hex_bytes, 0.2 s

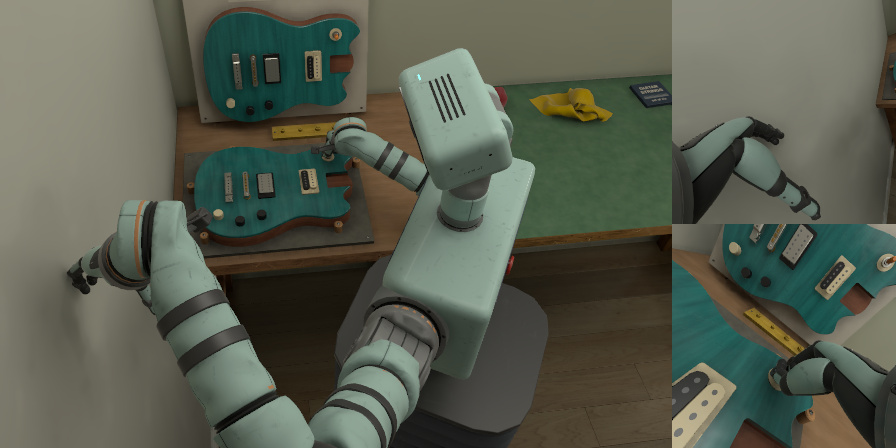R 4 1172 1215, -16 99 3, -8 -4 100, 0, tips 29 55 86, 17 36 53, 4 34 53. L -257 680 454, 0 100 0, 92 0 -39, 81, tips 13 10 103, 18 -89 104, 4 -90 105. Base. Camera 1223, 1 76 65, 100 -2 0

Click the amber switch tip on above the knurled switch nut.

800800818800800800FFF800800800800800800800800800800800800800800800000800800800800800800800800800800800800
